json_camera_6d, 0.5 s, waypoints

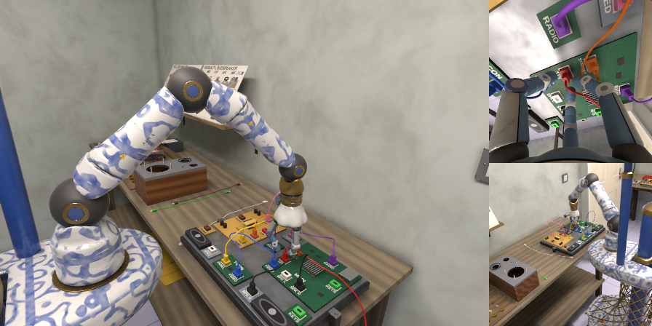R 129 251 803, 1 96 29, 96 7 -26, 21, tips 0 -32 147, 10 5 147, -10 6 147. Base. Camera 588, 2 -94 -33
{"arm": {"position": [0.129, 0.251, 0.803], "rotation": [0.270, -0.283, 0.920, 0.963, 0.072, -0.260], "gripper": 0.021, "thumb": [0.000, -0.032, 0.147], "index": [0.010, 0.005, 0.147], "middle": [-0.010, 0.006, 0.147]}, "base": [0.000, 0.000, 0.000]}

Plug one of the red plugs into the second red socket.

{"arm": {"position": [0.125, 0.253, 0.798], "rotation": [0.883, -0.107, 0.457, 0.469, 0.263, -0.843], "gripper": 0.021, "thumb": [0.000, -0.032, 0.146], "index": [0.011, 0.006, 0.147], "middle": [-0.010, 0.006, 0.147]}, "base": [0.000, 0.000, 0.000]}
